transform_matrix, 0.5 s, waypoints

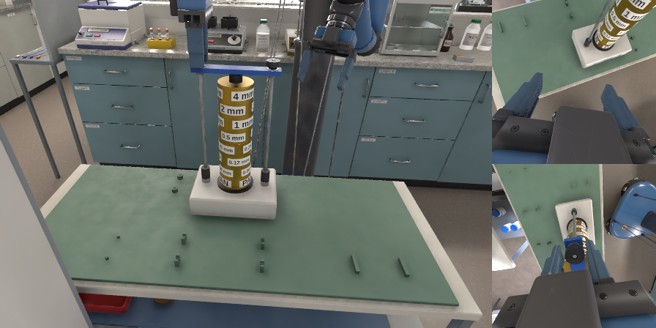R 684 14 371, 1 0 -100, -89 -45 -1, 37. L 440 200 292, 57 -3 -82, -5 -100 0, 94. Base. Camera 1199 414 547, -73 -40 -56, -50 87 2
right matrix: 0.454 -0.891 0.009 0.684 -0.891 -0.454 -0.001 0.014 0.005 -0.007 -1.000 0.371; gripper: 0.037
left matrix: 0.818 -0.048 0.573 0.440 -0.038 -0.999 -0.029 0.200 0.574 0.003 -0.819 0.292; gripper: 0.094
base: 0.000 0.000 0.000

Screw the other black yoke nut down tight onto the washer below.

right matrix: 0.996 0.092 0.003 0.684 0.092 -0.996 0.001 0.015 0.003 0.000 -1.000 0.371
left matrix: 0.818 -0.048 0.573 0.440 -0.038 -0.999 -0.029 0.200 0.574 0.002 -0.819 0.292
